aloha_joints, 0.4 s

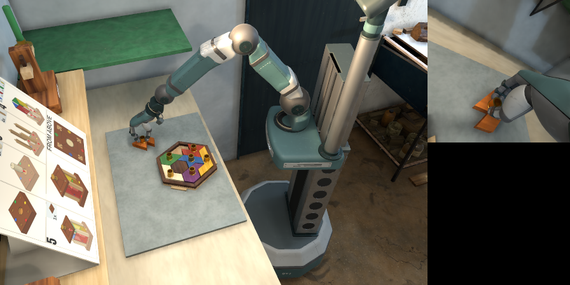R joints -2 32 101 10 9, 669 41 51, 0 10 -100, 100 -10 -1, 16, tips 15 30 124, 24 60 125, 7 61 125. Torso joints 572. Base. Camera 377 1042 1058, 0 -69 -72, -100 1 -1
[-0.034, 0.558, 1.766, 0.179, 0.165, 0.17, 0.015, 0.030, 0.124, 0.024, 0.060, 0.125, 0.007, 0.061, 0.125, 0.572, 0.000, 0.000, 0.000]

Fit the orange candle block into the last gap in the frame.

[-0.053, 0.485, 1.818, 0.188, 0.004, 0.01, 0.016, 0.038, 0.122, 0.023, 0.055, 0.124, 0.006, 0.058, 0.123, 0.572, 0.000, 0.000, 0.000]
